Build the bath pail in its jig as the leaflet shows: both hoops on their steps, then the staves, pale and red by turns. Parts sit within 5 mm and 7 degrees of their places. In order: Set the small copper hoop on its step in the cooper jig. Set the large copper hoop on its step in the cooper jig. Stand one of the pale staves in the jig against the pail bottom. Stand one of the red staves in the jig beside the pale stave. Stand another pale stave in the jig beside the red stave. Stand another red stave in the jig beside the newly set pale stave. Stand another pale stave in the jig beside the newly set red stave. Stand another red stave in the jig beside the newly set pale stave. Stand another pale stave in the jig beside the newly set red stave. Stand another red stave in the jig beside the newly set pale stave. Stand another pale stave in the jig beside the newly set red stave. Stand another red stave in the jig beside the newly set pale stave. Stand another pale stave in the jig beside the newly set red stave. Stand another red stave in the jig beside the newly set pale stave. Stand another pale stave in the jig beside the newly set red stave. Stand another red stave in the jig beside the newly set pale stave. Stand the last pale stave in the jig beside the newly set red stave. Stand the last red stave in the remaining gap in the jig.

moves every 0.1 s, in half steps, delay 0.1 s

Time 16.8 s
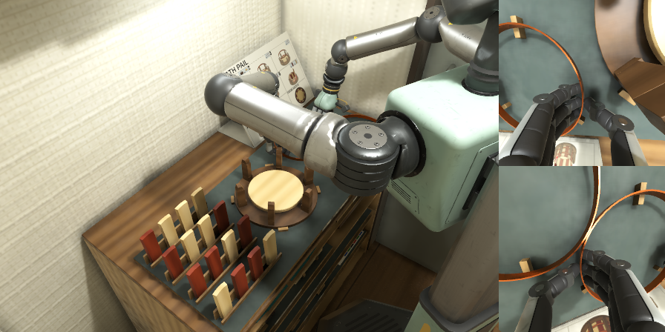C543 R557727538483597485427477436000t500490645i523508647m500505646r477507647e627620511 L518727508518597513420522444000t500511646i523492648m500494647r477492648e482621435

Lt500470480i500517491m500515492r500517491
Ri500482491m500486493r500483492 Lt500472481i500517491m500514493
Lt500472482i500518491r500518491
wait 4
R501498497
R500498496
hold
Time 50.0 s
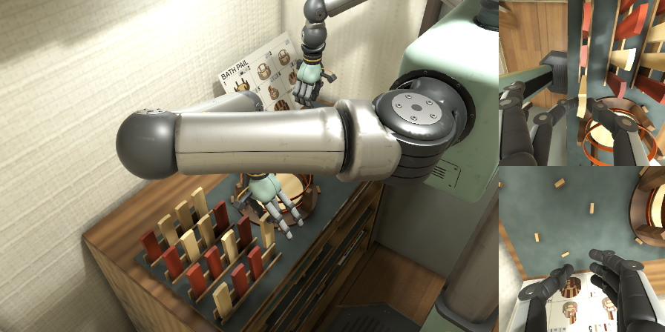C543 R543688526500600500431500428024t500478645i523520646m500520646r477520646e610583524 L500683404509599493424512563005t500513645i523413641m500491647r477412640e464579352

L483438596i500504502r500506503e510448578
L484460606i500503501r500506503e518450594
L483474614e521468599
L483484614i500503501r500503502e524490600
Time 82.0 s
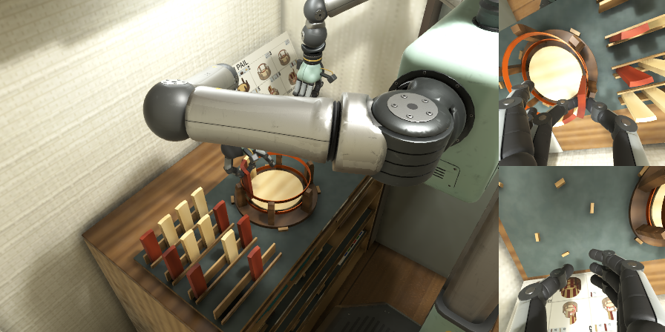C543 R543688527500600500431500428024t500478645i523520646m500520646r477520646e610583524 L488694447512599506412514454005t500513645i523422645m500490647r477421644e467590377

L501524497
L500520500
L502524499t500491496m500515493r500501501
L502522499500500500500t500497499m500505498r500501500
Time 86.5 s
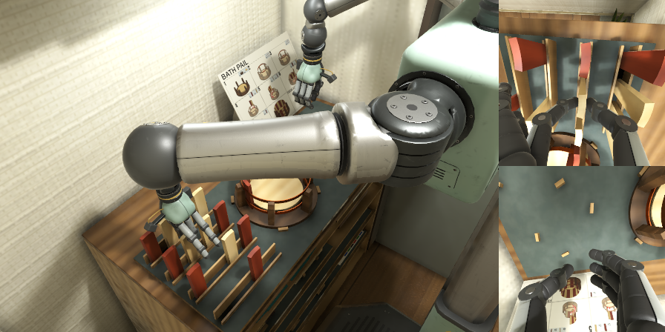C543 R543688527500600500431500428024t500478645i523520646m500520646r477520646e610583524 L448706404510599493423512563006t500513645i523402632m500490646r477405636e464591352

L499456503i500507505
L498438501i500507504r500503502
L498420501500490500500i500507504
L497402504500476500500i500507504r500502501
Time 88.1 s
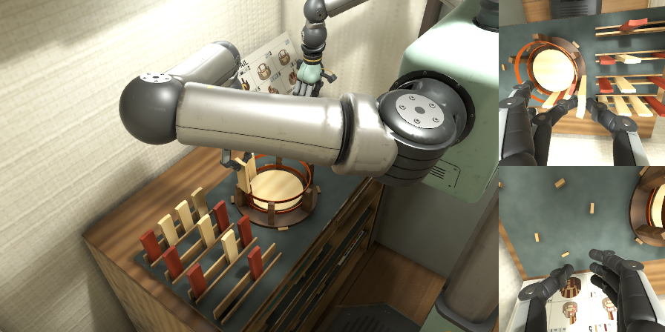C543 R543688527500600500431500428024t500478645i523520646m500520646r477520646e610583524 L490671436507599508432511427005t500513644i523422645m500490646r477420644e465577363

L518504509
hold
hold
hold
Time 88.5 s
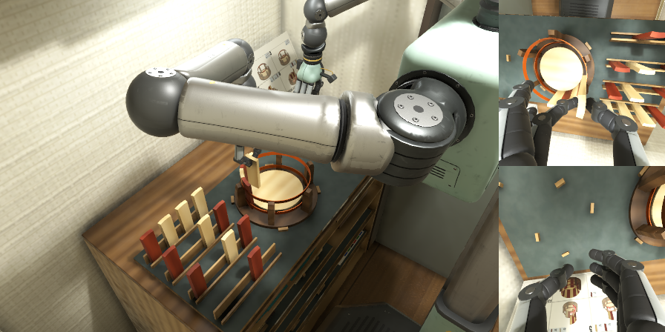C543 R543688527500600500431500428024t500478645i523520646m500520646r477520646e610583524 L493672438507599509436512424005t500513644i523422645m500490646r477421645e466578365

L503516496501496497500
L504536498503492496500
L504552500504494498500
L504558503
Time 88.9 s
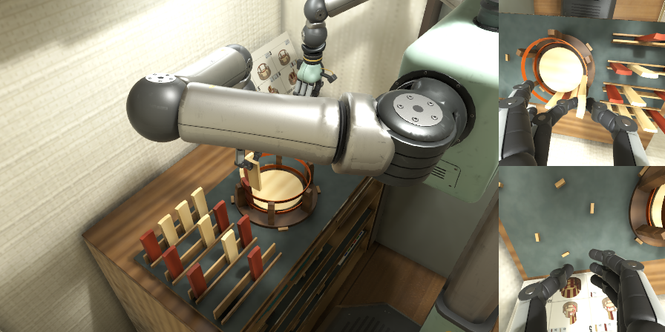C543 R543688527500600500431500428024t500478645i523520646m500520646r477520646e610583524 L494677438509599511439514422005t500513644i523422645m500490646r477421645e465583365

L504562503e500530518
L505564502
L505556502
L504548498
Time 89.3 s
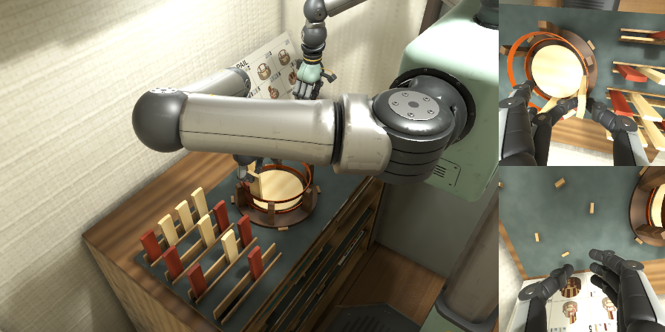C543 R543688527500600500431500428024t500478645i523520646m500520646r477520646e610583524 L495691439509599511439514422005t500513644i523422645m500490646r477421645e465590368

L500532500
L499524498
L501522497
L502524499t500491496m500514493
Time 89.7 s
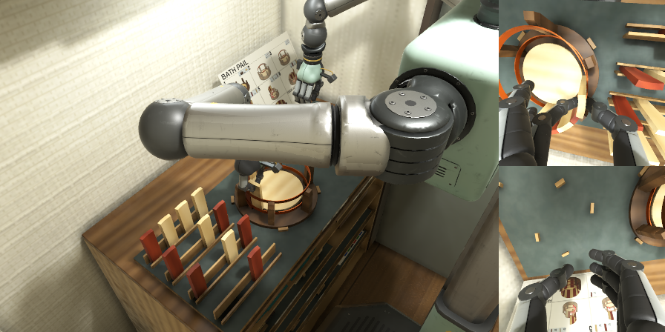C543 R543688527500600500431500428024t500478645i523520646m500520646r477520646e610583524 L494699440509599511439514422005t500513644i523422645m500490646r477421645e466594369

L501520502t500497499m500505498
L500516500t500501500m500499500
L501510497
Lt500501500
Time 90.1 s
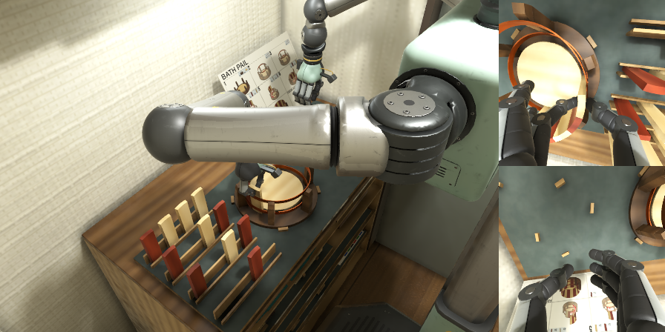C543 R543688527500600500431500428024t500478645i523520646m500520646r477520646e610583524 L494703440509599511439514422008t500514645i523422645m500488647r477421645e466597370

Lt500501500m500500499
Lt500503500m500498500
L502498499t500508500i500492496m500492500r500492496
Lt500509500i500486492m500491500r500486492
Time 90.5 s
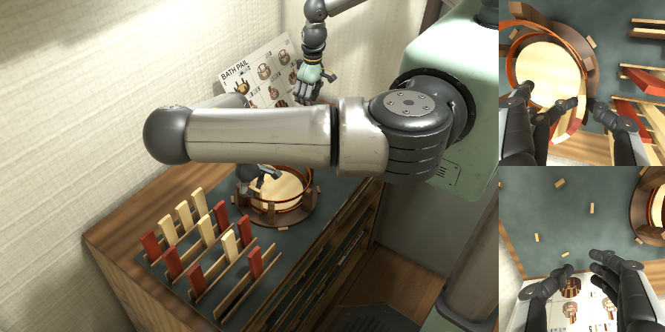C543 R543688527500600500431500428024t500478645i523520646m500520646r477520646e610583524 L494704440509599511439514422012t500516645i523422645m500487646r477421645e466597370

L502496499t500506500i500486492m500494500r500486492
L501478497i500487491r500488492
L496458493500502500500i500488491r500491493
L482444469500518500500i500491493e492458471
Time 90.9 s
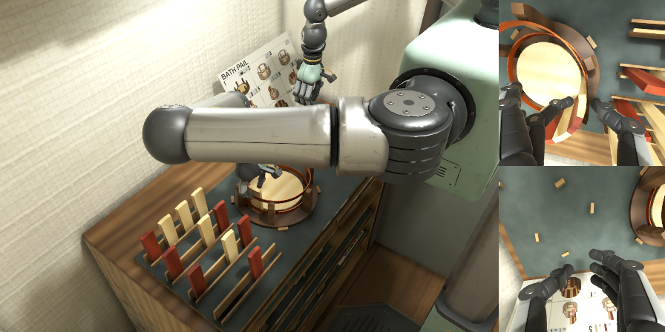C543 R543688527500600499431500428024t500478645i523520646m500520646r477520646e610583524 L494700440508599511439514422026t500523645i523405636m500480647r477405635e466594369

L467440443500536500500i500494495r500496497
L451460420498554501500r500496497
L441484405498568501500
L437498397498578501500r500497497
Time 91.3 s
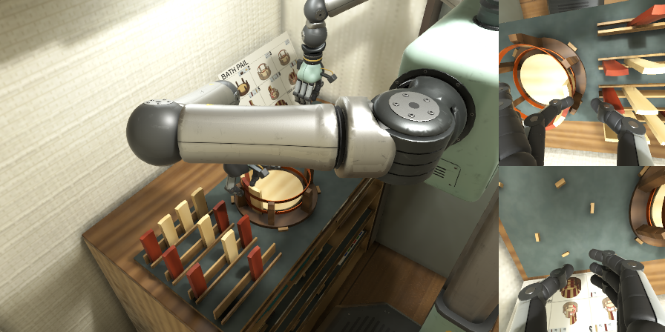C543 R543688527500600499431500428024t500478645i523520646m500520646r477520646e610583524 L485691426511599508418513445026t500523645i523398630m500480647r477400632e464586353

L437500397498584501500r500497497e504476437
L439498401498586501500
L437498402500586500500r500496496e509496442
L439500401501582502500e511506438
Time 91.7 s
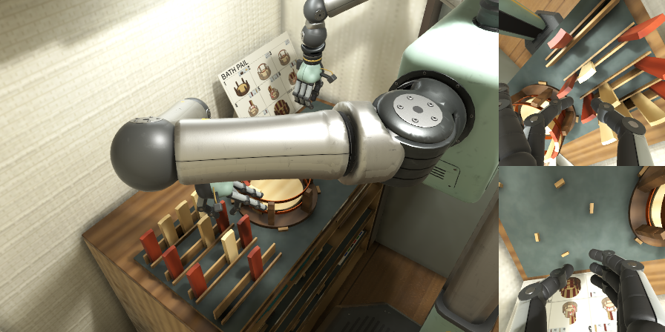C543 R543688526500600499431500428024t500478645i523520646m500520646r477520646e610583524 L471691404513599500401513505026t500523645i523398629m500480647r477400632e465583337

L441500400499576503500r500497498
L446504411499564503500
L456512426498550501500r500497497e510518462
L469516448498532501500e506522477
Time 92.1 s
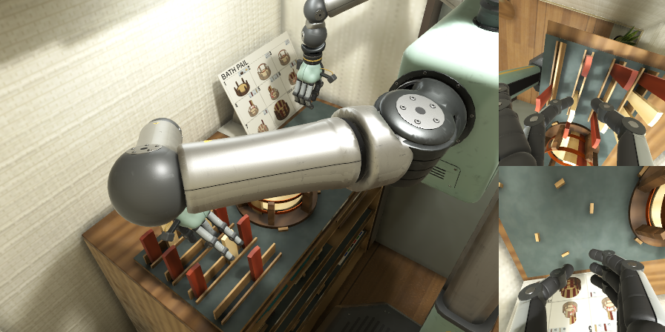C543 R543687526500600500431500428024t500478645i523520646m500520646r477520646e610583524 L457692384511599494417512554026t500523645i523398629m500480647r477399630e469584325

L484520472498516501500r500499499e500514496
L495512489e497502508
hold
L503496501501500502500
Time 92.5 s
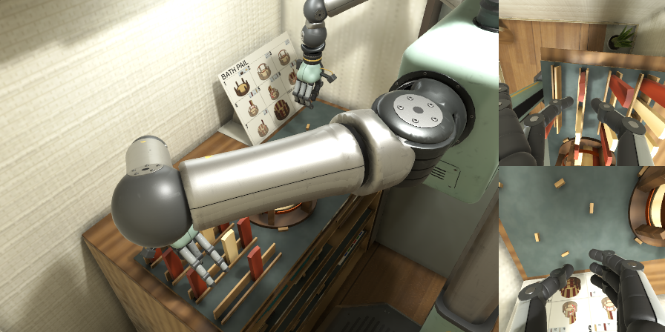C543 R543688526500600500431500428024t500478645i523520646m500520646r477520646e610583524 L454695378510599492423512563026t500523645i523398629m500480647r477397629e469586324

hold
L504500500
L506514499500502500500
L506528499501504502500t500499500m500501500
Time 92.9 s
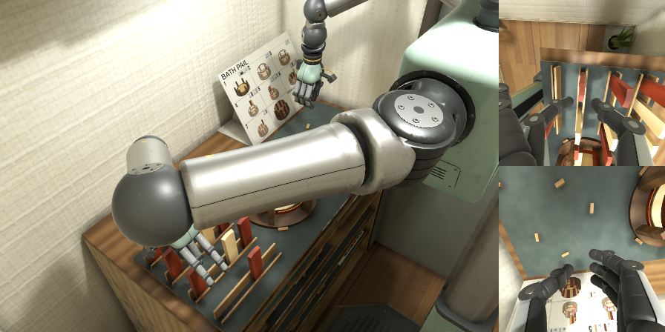C543 R543688526500600500431500428024t500478645i523520646m500520646r477520646e610583524 L454696378509599493423512563026t500523645i523398629m500480647r477397629e469586324

L507538496t500495500m500505500
L507540496e496530509
L504532496500500500500t500495500m500505500
L504520496t500495500m500505500
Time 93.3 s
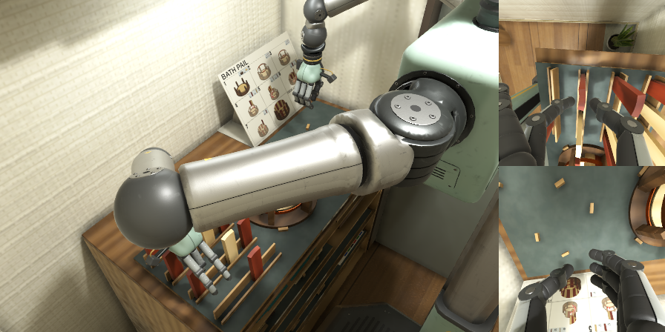C543 R543688526500600500431500428024t500478645i523520646m500520646r477520646e610583524 L455704378509599493424511564018t500519645i523398629m500483647r477397629e468591325

L504508498t500495500m500505500
L504502500t500495500m500505500
Lt500495500m500505500
Lt500499499m500502499
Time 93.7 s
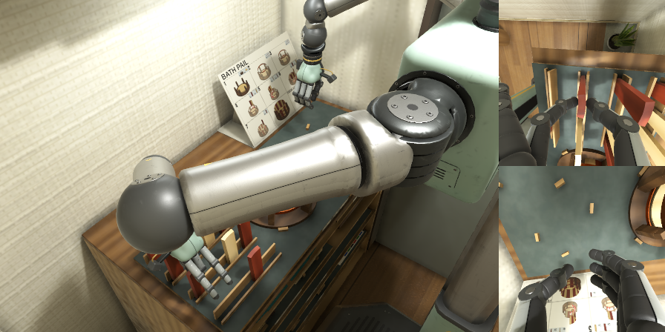C543 R543688526500600500431500428024t500478645i523520646m500520646r477520646e610583524 L455706377509599493424511565009t500514645i523398629m500488647r477397629e468592325

L502498499t500495498i500503502m500510496r500503503
L502496499t500490496i500506505m500517492r500506505
L502486499t500488495i500506505m500519491r500506505
L501470502t500487494i500506505m500519491r500506505
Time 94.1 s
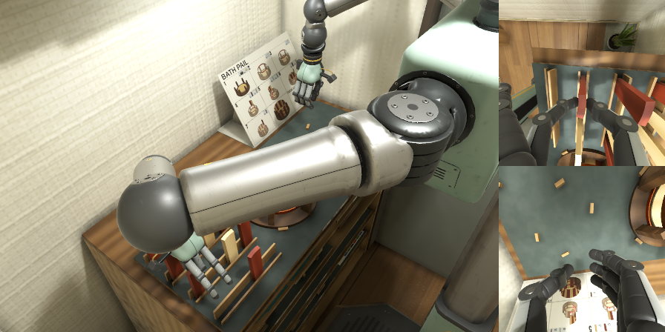C543 R543688526500600500431500428024t500478645i523520646m500520646r477520646e610583524 L455706377509599493425511565006t500514645i523401632m500490646r477401632e469591324

L499448503i500506505r500506505
L500428504500498500500i500507505r500506505
L507406514500480500500t500488495i500507504r500507505
L516392528500458500500i500507504
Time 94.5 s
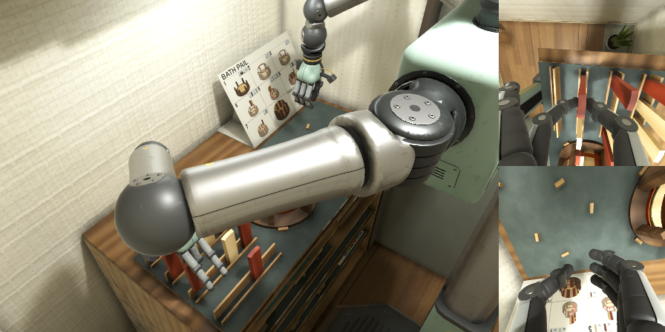C543 R543688526500600500431500428024t500478645i523520646m500520646r477520646e610583524 L455693378509599493423511562005t500513644i523409638m500490646r477407638e470587320

L538404548500438500500i500507504e498464510
L560422570499420498500i500507504r500502501e491460531
L571446583499412498500i500507504r500502501e487470540
L575468586499408498500e485486550
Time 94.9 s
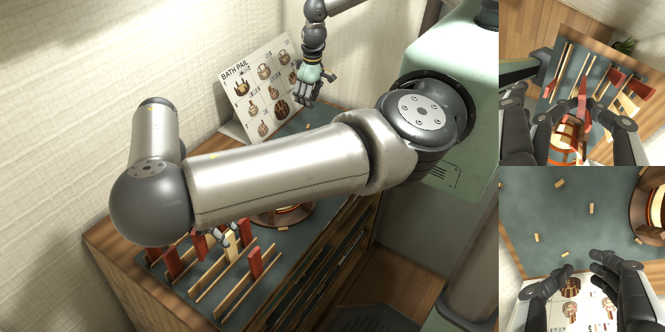C543 R543688526500600500431500428024t500478645i523520646m500520646r477520646e610583524 L464674390511599499402511516005t500513644i523417643m500490646r477412641e469580324

L575484581499408498500i500503501r500503502e484494553
L575492578502410499500e485498555
L575496578502412499500e485502568
L580496583502412499500i500501500r500501500e485500586
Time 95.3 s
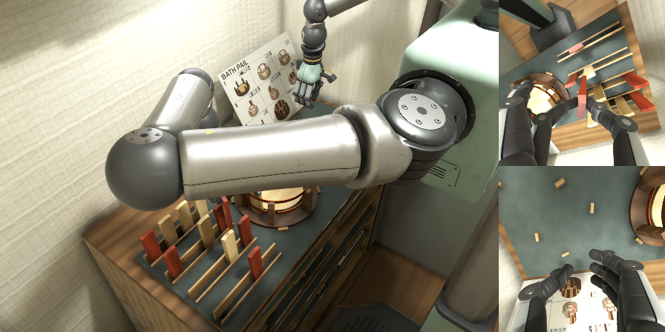C543 R543688527500600500431500428024t500478645i523520646m500520646r477520646e610583524 L480671409509599506414511451005t500513644i523421645m500490646r477415642e466579336

L581498585502414499500e488500596
L578498584502424499500e492500600
L572500576501436497500r500503501e499502601
L554502553502458499500
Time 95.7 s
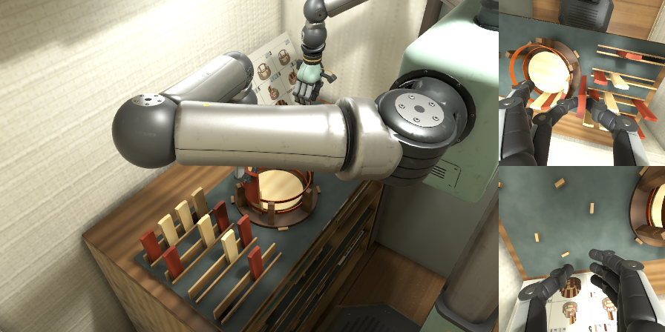C543 R543688527500600500431500428024t500478645i523520646m500520646r477520646e610583524 L497671427505599510456511411005t500513644i523422645m500490646r477416642e465578358

L534506532502478499500r500504502
L514504511502490499500r500504502
hold
hold
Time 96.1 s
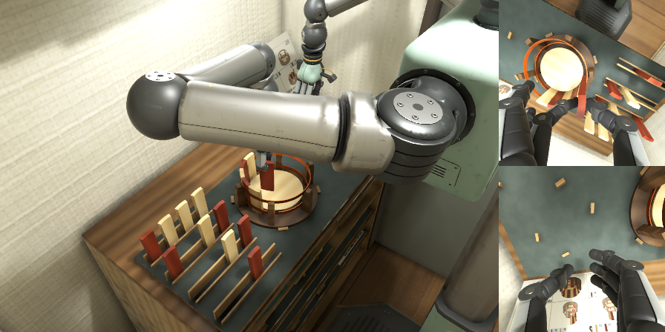C543 R543688527500600499431500428024t500478645i523520646m500520646r477520646e610583524 L503672434503599511471512405005t500513644i523423645m500490646r477421645e465579365

hold
L502516499502498499500
L504536498504494498500
L504550500504494498500
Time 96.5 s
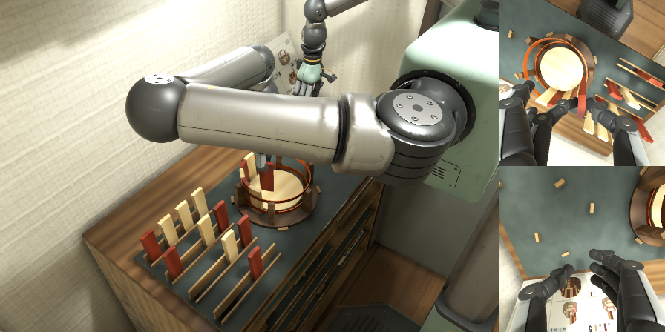C543 R543688527500600500431500428024t500478645i523520646m500520646r477520646e610583524 L503675433504599512472513405005t500513644i523422645m500490646r477422645e465582364

L504558503
L503564505
L502564504e502532517
L503556501e502526513
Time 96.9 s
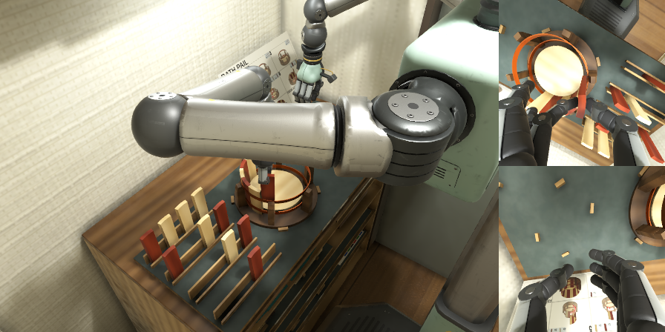C543 R543688527500600500431500428024t500478645i523520646m500520646r477520646e610584524 L503688435504599513474514404005t500513644i523423645m500490646r477422645e465591367

L503546501e502528508
L499532498e502522504
L498524496e501516502
L499522498e502514504
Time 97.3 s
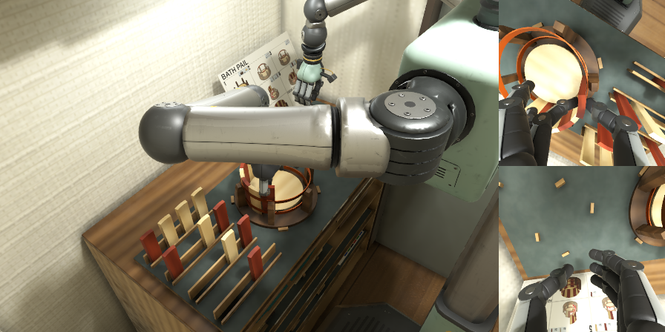C543 R543688527500600500431500428024t500478645i523520646m500520646r477520646e610584524 L503698435504599514474514404005t500513644i523423645m500490646r477422645e465595368

L500522500t500491496m500515493e503516505
L500522500t500497499m500505498
L502518499t500501500m500499500
hold
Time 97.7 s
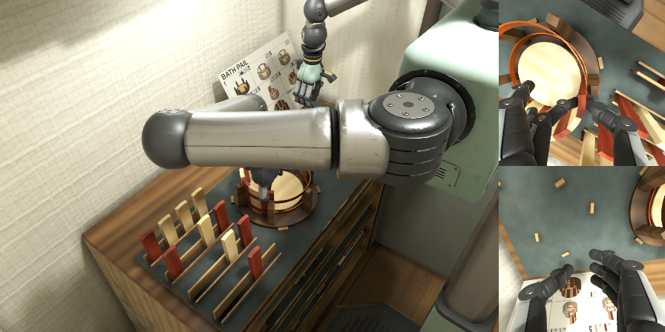C543 R543688527500600500431500428024t500478645i523520646m500520646r477520646e610583524 L503703435504599514474514404007t500513645i523423645m500489647r477422645e466598368

Lt500501500
Lt500501500m500500499
Lt500504500i500498499m500497499r500498499
L501500497t500509500i500491495m500492499r500491495
Lt500512501i500486493m500491500r500486492
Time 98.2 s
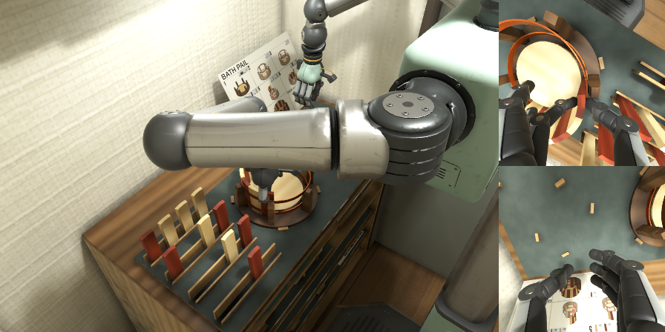C543 R543688527500600500431500428024t500478645i523520646m500520646r477520646e610583524 L503703435504599514474514404011t500515644i523422644m500486646r477421645e466599368

Lt500513501i500482490m500494501r500484490
L501486497t500511501i500488492r500485490
L500464496t500504500i500490492r500490492
L478448491500516500500t500498500i500496496r500493495
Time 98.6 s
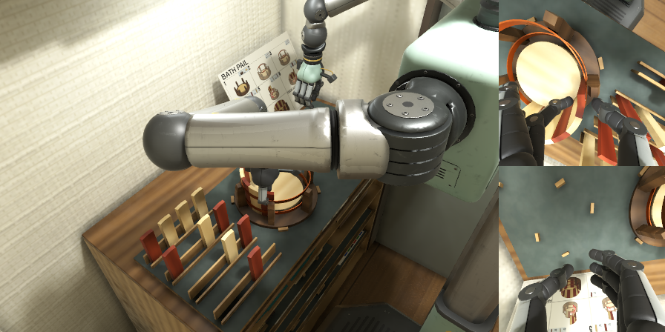C543 R543688527500600499431500428024t500478645i523520646m500520646r477520646e610583524 L503701435504599514474514404031t500527645i523403634m500479647r477402633e465597368

L444442483498540501500t500496500i500497497
L417454477498562501500t500496500r500497497
L397478474498578501500e494464461
L390494473500588500500e500464482
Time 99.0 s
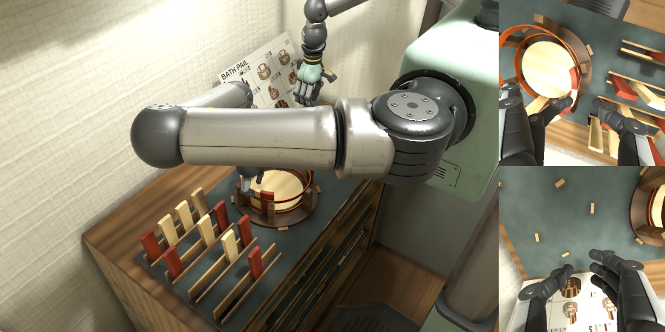C543 R543688527500600500431500428024t500478645i523520646m500520646r477520646e610583524 L489691432508599511443513419028t500524645i523405636m500479647r477398630e464588358

L391498474500594500500i500495496e502462504
L393498475499596503500e503472519
L396498476499598503500e505478536
L393498475501600502500i500496497e506476544
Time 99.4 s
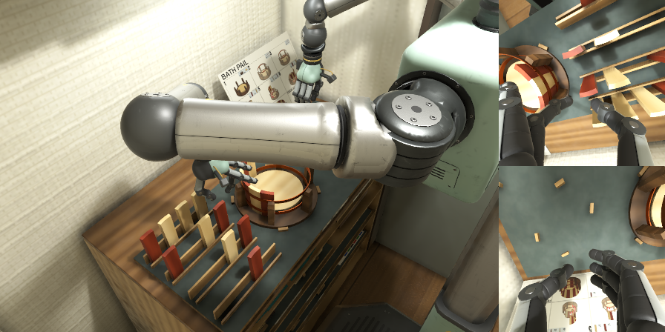C543 R543688527500600500431500428024t500478645i523520646m500520646r477520646e610583524 L465691426513599503404513475027t500523645i523402633m500479647r477397629e465581360

L388498474501600502500i500496496
L387500472502592504500
L398506475502576504500e506518548
L418512479499558503500e502538539
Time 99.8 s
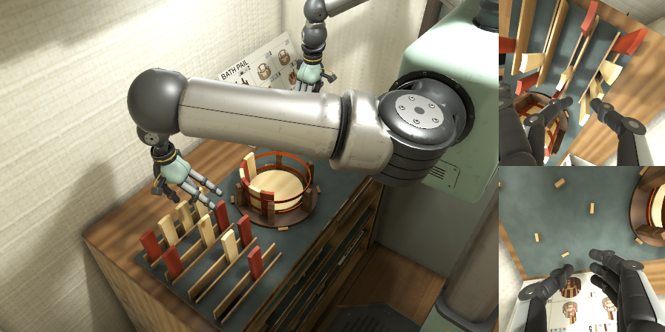C543 R543688527500600500431500428024t500478645i523520646m500520646r477520646e610583524 L440691421511599496411512544027t500523645i523398630m500479647r477397629e466579369

L450518485499534503500e504544530
L476520492499516503500e502536521
L494510496e503522514
L503500496500502500500
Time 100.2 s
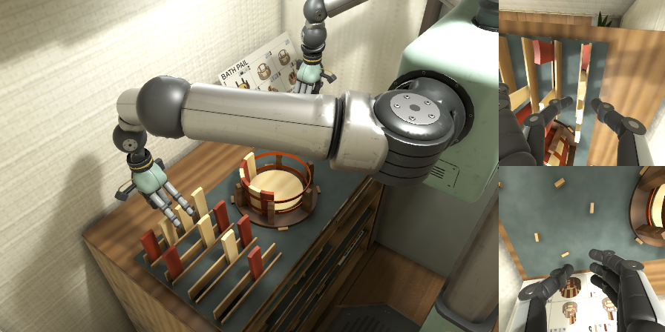C543 R543688527500600500431500428024t500478645i523520646m500520646r477520646e610583524 L430695419509599493423512563027t500523645i523398629m500479647r477397629e466586373

hold
hold
hold
hold
hold
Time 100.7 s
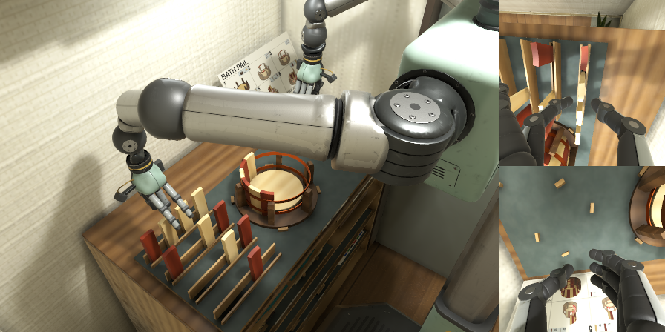C543 R543688527500600500431500428024t500478645i523520646m500520646r477520646e610583524 L430695419510599493423512563027t500523645i523398629m500479647r477397629e466586373

L504498500
hold
L504498498
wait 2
L504510498
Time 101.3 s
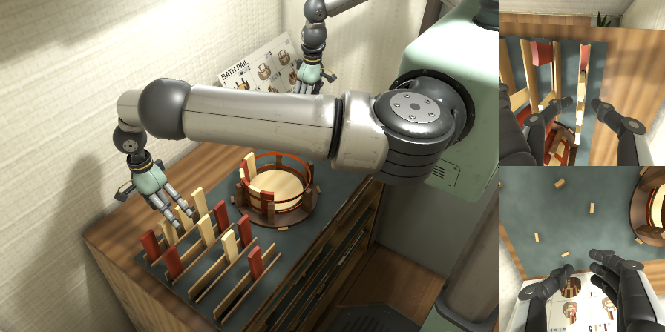C543 R543688527500600500431500428024t500478645i523520646m500520646r477520646e610583524 L430695419510599493423512563027t500523645i523398629m500479647r477397629e466586373

L505526497m500501500e501532511
L507536496t500497501m500505500e502546508
L507540496t500496501m500506500e505546509
L506534495500498500500t500495500m500506500e505536511
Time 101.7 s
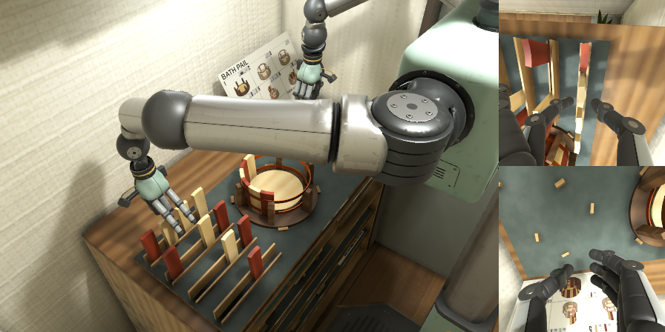C543 R543688527500600500431500428024t500478645i523520646m500520646r477520646e610583524 L431703419510599493423512563021t500521645i523398629m500482647r477397629e466593373

L506522495t500494500m500506500
L505510497t500494500m500506500
Lt500494500m500506500
Lt500494500m500506500
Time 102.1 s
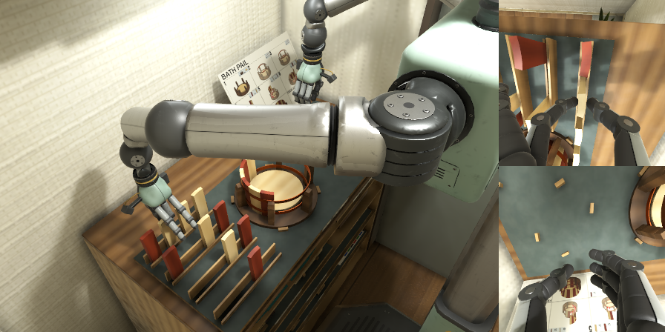C543 R543688527500600500431500428024t500478645i523520646m500520646r477520646e610583524 L431706418510599493423512563009t500515645i523398629m500488647r477397629e467596373

Lt500498499m500503499
Lt500494497i500502502m500510495r500502502
Lt500490495i500505504m500517491r500506505
L502490499t500487494i500506505m500520490
